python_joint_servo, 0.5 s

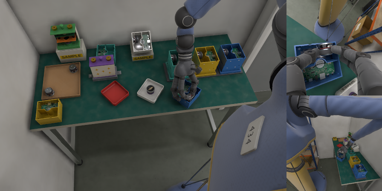R joints 55 91 -107 119 -44 14 53, 259 -460 60, -22 55 -81, 61 72 33, 41, tips 0 -50 177, 15 1 169, -15 27 178. Torso joints 892. Base. Camera 286 126 980, 15 -50 -85, -96 -27 -1
arm.servo_j([0.965, 1.587, -1.869, 2.073, -0.769, 0.246, 0.921])
arm.gripper.move(0.041)
arm.move_thumb(0.000, -0.050, 0.177)
arm.move_index(0.015, 0.001, 0.169)
arm.move_middle(-0.015, 0.027, 0.178)
torso.move(0.892)
base.move(0.000, 0.000, 0.000)

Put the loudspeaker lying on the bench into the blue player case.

arm.servo_j([0.964, 1.587, -1.869, 2.073, -0.765, 0.244, 0.920])
arm.gripper.move(0.053)
arm.move_thumb(0.000, -0.065, 0.176)
arm.move_index(0.015, -0.004, 0.169)
